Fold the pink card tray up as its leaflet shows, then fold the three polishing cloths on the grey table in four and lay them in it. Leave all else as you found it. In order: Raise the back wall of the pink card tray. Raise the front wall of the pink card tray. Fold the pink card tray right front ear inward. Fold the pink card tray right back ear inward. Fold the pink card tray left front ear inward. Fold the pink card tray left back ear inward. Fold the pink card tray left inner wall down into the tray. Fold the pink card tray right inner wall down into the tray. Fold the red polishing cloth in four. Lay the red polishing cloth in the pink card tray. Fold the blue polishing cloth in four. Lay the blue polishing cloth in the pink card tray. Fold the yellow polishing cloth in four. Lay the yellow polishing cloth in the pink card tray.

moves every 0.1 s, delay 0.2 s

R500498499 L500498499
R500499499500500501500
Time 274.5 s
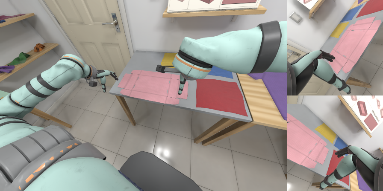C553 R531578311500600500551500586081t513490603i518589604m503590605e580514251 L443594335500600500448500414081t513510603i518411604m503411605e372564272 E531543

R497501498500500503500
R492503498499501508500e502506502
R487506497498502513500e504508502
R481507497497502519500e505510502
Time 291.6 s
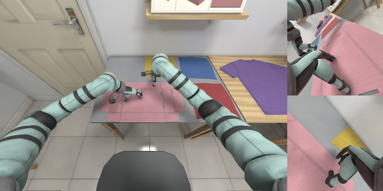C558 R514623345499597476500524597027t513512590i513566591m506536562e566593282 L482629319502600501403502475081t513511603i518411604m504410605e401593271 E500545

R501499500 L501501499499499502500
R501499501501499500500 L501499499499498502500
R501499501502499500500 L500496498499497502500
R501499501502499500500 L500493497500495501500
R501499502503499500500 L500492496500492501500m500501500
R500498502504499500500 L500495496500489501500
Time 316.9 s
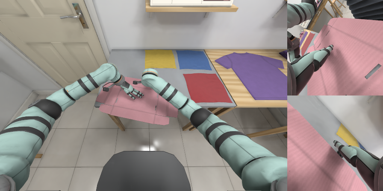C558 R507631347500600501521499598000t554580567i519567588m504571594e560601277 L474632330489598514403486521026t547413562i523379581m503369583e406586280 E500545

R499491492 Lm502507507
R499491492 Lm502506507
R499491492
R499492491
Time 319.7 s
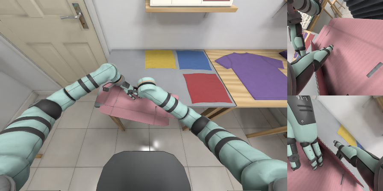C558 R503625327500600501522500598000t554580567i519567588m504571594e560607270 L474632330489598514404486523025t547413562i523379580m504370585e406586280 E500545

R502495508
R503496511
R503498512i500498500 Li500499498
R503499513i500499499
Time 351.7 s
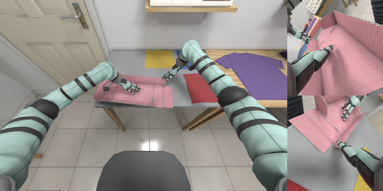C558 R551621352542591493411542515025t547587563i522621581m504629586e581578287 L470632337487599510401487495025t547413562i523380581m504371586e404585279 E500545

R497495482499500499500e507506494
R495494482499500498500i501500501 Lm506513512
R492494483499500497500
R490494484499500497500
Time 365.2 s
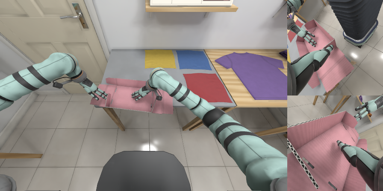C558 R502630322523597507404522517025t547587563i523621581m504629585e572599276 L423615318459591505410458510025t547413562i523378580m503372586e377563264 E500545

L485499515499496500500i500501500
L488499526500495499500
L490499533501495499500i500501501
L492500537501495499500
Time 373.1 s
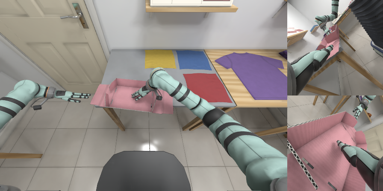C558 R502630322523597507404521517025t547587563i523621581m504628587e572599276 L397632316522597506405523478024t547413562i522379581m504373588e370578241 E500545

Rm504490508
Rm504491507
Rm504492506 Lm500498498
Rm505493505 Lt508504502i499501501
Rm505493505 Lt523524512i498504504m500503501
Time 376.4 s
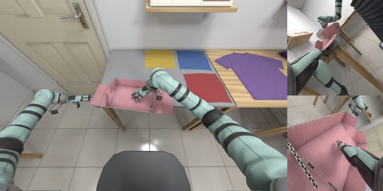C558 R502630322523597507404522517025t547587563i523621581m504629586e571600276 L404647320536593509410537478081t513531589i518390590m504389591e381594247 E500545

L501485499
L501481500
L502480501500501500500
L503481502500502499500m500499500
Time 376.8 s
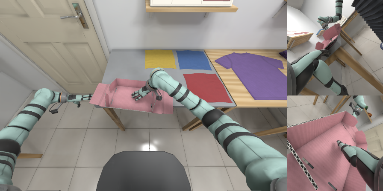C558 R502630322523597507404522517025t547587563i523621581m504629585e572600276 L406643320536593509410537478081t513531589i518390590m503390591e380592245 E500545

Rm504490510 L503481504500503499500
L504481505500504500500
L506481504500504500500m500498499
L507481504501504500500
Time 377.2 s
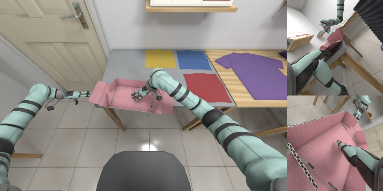C558 R502630322523597507404522517025t547587563i523621581m504629585e571600276 L406636321537593508409538481081t513531589i518390590m504390592e378589246 E500545

L508482505500504500500m500498498
L510483505500505500500m500498498
L511484505500505500500
L511485505500505500500
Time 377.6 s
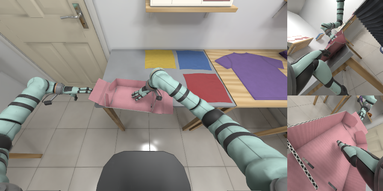C558 R502630322523597507404522517025t547587563i523621581m504629585e571600276 L409628323537593506408537486081t513531589i518390590m504390592e378586249 E500545

L512486504500505500500
Rm504489511 L513487504500505500500
L514488504500505500500m499498499
L514489504500505500500
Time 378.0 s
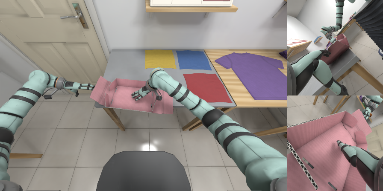C558 R502630322523597507404522517025t547587563i523621581m504629585e571600276 L413622325537593503407537494081t513531589i518390590m504389591e378584253 E500545

L514491503500504500500
L512492502500504500500
L510494502500503500500
L508495502500502500500m500499500
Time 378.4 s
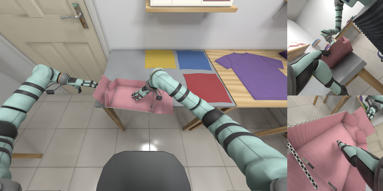C558 R502630322523597507404522517025t547587563i523621581m504629586e571600276 L419618327538593500407538500081t513531589i518390590m503388590e380583258 E500545

L505497500m499500500
L503498500m499500500
Lm500501500
Lm501500500
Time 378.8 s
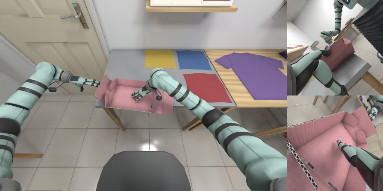C558 R502630322523597507404522517025t547587563i523621581m504629586e571600276 L422616328538593499407538504081t513531589i518390590m503388590e381582260 E500545

Li500499499m501500500
Lt500500501i500501500m500501501
L504497499500501500500t500494505i500506505m500507505
L508494499t500490509i500511509m500512509
Rm503489510 L511493499500501500500t500489508i500511508m500512509
L511493499500501499500t500492505i500513508m500511508
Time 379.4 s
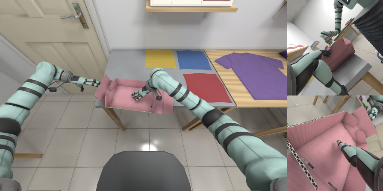C558 R502630322523597507404522517025t547587563i523621581m504629586e571600276 L423616328538592498408538504081t513530590i518392591m503391592e382582260 E500545

L511494499500501499500t500495503i500513507m500511506
L511494500t500497502i500511506m500512504
L512495500500501500500t500496502i500511503m500512502
L512495499500502499500t500494503i500509501m500507501
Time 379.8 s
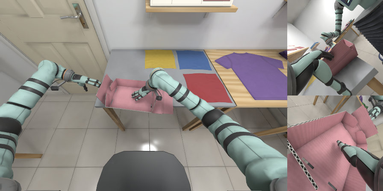C558 R502630322523597507404522517025t547587563i523621581m504629586e571600276 L427614327539592498408539506081t513519599i518407602m503407603e382582261 E500545

L512495499t500492503m500504500
Rm504489510 L512496499500501499500t500491504
L512496499t500490502
L512496499500501500500t500497501i500503501m500501500
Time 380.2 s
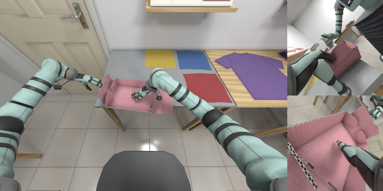C558 R502630322523597507404522517025t547587563i523621581m504629586e571600276 L432612327540592497409540507080t513512602i518420605m503419605e383583262 E500545

Rm504489511 L512497499500502500500t500482503i500512501m500506500
Rm504488511 L512498499500502499500t500497500i500499500m500498500
Rm504489511 L512499499
L512499500500501499500m500494500
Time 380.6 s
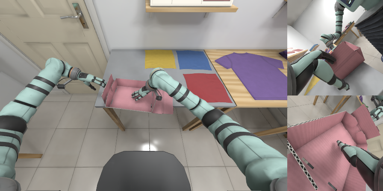C558 R502630322523597507404522517025t547587563i523621581m504629585e571600276 L437611327540591496409541509066t513502605i518424606m503423605e384583263 E500545

L512499500t500503499
L513500499500501499500m500497500
L512501499i500497500m500497500
L510503499500501500500
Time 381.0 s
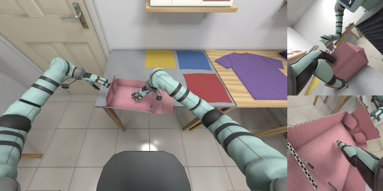C558 R502630322523597507404522517025t547587563i523621581m504629586e571600276 L442611327542591496410542511068t513501605i518422606m503420605e386585264 E500545

L510504499500501499500i500496499
Rm504489510 L510504499500501499500i500496499
L509505499499501500500
L509506500499501500500
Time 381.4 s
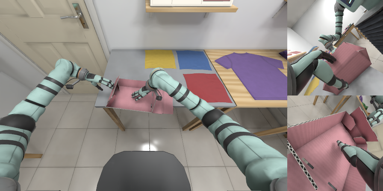C558 R502630322523597507404522517025t547587563i523621581m504629586e572600276 L446612327543590495411543512069t513502604i518421606m504419605e388587265 E500545

L507505500500501500500
Li500501500
Li500502500
Rm504490510
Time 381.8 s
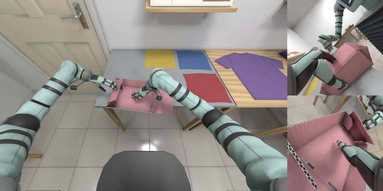C558 R502630322523597507404522517025t547587563i523621581m504629586e571600276 L449614327544590493411544513071t513502604i518417605m504419605e390588266 E500545

hold
hold
L500500500500500502500m499498500
L499500500500500503500
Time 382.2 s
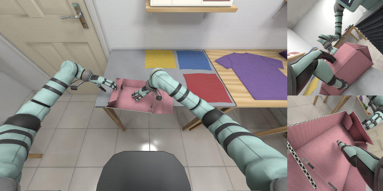C558 R502630322523597507404522517025t547587563i523621581m504629585e571600276 L449615327544590494411544513070t513502604i518419605m504419605e390588266 E500545

L498500500501500503500
L498501500501500504500m499500501
L498502500500499505500
L498502500500499506500m499503501
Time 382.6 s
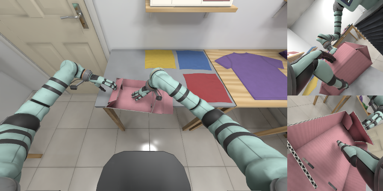C558 R502630322523597507404522517025t547587563i523621581m504629585e571600276 L448615327542591494410542514071t513502604i518420605m504417605e390588266 E500545

L497502501501500506500m499504501
Rm504489511 L498502500501500506500m499505501
L499503500500500505500m500506501
L499502500500500504500m500507501
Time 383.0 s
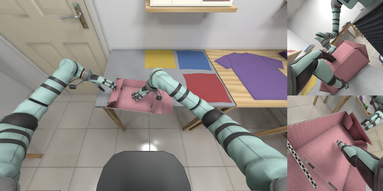C558 R502630322523597507404522517025t547587563i523621581m504629585e571600276 L447615327536593495408536514072t513502604i518420605m503415605e389586267 E500545

Rm504489510 Lm500508501
Lm500509500
hold
Rm504489510 Lm501507500
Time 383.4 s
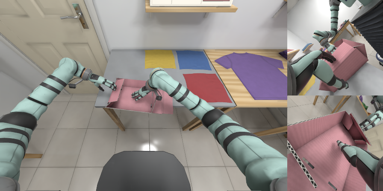C558 R502630322523597507404522517025t547587563i523621581m504629585e571600276 L446615327532595496406532514071t513502604i518420605m503416605e389585267 E500545

Lm501505501
hold
hold
Rm504489511
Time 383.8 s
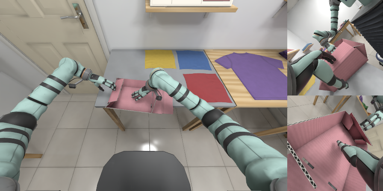C558 R502630322523597507404522517025t547587563i523621581m504629585e571600276 L446615327532595496406532514069t513502604i518420605m503421605e389585267 E500545

Lm500503501
R503504499
R503503499499500497500 Lm501502501
R502501499
R502499500499499497500 L500502499
R502496500500499498500
R502493499 Lm500502500
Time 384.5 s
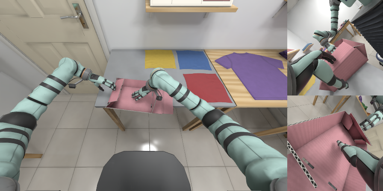C558 R502630322523597507404522517025t547587563i523621581m504628587e572600276 L446615327532595496406532514069t513502604i518420605m503420605e389585267 E500545

R501490499500500499500m501493505
R499487499m500497502
R496481498499500500500m498504496 Lm500501501
R493476497499501501500m497508493
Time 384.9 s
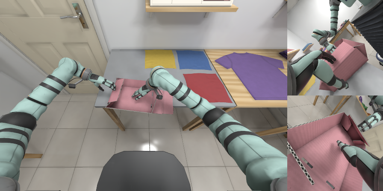C558 R502627321523597508404522516020t547587563i523621581m507619595e572598277 L446615327532595496406532514069t513502604i518420605m504420605e389585266 E500545

R490472497m497508493
R488472498m498506495
R486474498500500502500m499503497e488489510
R486478498500500503500m500501498e487493507
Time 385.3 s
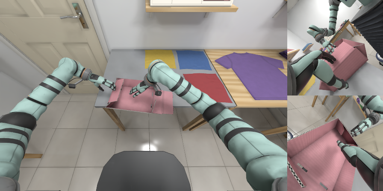C558 R499617321522597507404521517024t547587563i523621581m504625589e571593281 L446615327532595496406532514069t513502604i518420605m503420605e389585266 E500545

R486482499501500503500 Lm500501501
R485485500501500503500m500499500
R486492501500500503500m500499500
R489499501m500503496
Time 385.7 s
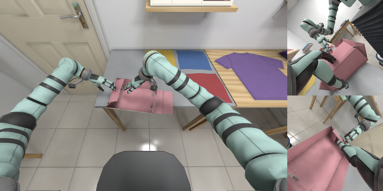C558 R492608320519598507403518517024t547587563i523621581m504627589e566589285 L446615327532595496406532514069t513502604i518420605m503420605e389585266 E500545

R491504500501500502500 Lm501501500
R493506500
R496506500
R499506500
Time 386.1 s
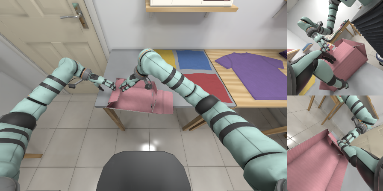C558 R487607321516598508403515518024t547587563i523621581m504625590e562589285 L446615327532595496406532514070t513502604i518420605m503420606e389585266 E500545

R500506499
R501506499m500499500
R501505499m500503496
R501505499
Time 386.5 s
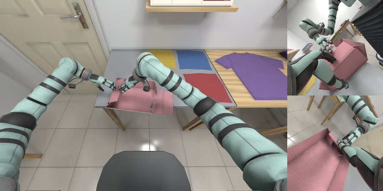C558 R485610321516598508403514518024t547587563i523621581m504626589e561590284 L446615327532595496406532514070t513502604i518420605m504419605e389585266 E500545

R501504499m500503495
Rm500502496
hold
R501500499m501501497
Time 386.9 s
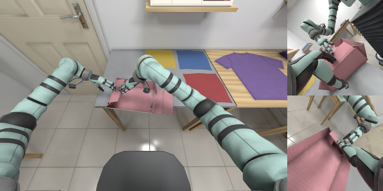C558 R485612321515599508402514518025t547587563i523621581m503628587e561592283 L446616327531595496406532514070t513502604i518420605m504419605e389585266 E500545

Rm501501497
Rm501501497 Lm500501500
Rm501501497
Rm501501496 L500498499
L500496499m500501501
L500493499
R501499499500500500500m501499497 L499491499
